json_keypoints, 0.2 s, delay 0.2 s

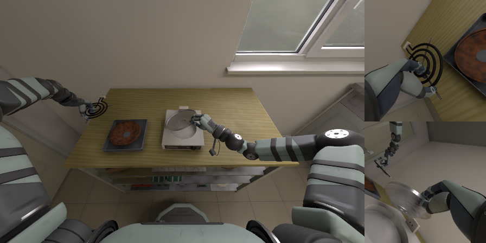R 505 -49 159, 54 65 -53, 33 41 85, 0, tips 13 36 103, 19 44 104, 5 44 104, -8 36 47. L 558 481 140, -28 -1 -96, -96 -6 28, 32, tips 12 -16 104, 20 -60 106, 5 -60 105, -8 -34 54. Base. Head 0 50. Camera 132 1 607, 64 0 -77, 0 -100 0
{"right": {"points": [439.4, -127.6, 222.5, 501.2, -53.4, 150.7, 507.9, -45.2, 167.6], "thumb": [12.6, 35.8, 102.7], "index": [19.3, 44.0, 104.3], "middle": [5.1, 44.3, 104.4], "ring": [-8.3, 36.2, 47.3]}, "left": {"points": [591.0, 482.0, 255.6, 532.9, 479.4, 147.5, 582.6, 482.6, 133.1], "thumb": [12.1, -15.9, 104.1], "index": [20.4, -60.3, 105.8], "middle": [5.0, -60.4, 105.4], "ring": [-8.2, -34.3, 54.3]}, "base": [0.0, 0.0, 0.000], "head": [0.000, 0.874]}

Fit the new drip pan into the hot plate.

{"right": {"points": [437.8, -130.3, 189.9, 498.9, -57.2, 116.2, 505.7, -48.8, 132.9], "thumb": [18.0, 68.7, 79.9], "index": [15.0, 25.5, 93.5], "middle": [3.4, 26.3, 92.4]}, "left": {"points": [590.8, 481.7, 256.3, 534.4, 479.3, 147.6, 581.5, 482.3, 134.2], "thumb": [12.5, -17.4, 104.0], "index": [20.1, -58.4, 105.4], "middle": [4.9, -59.3, 105.2], "ring": [-8.2, -34.3, 54.4]}, "base": [-0.1, -0.1, 0.000]}
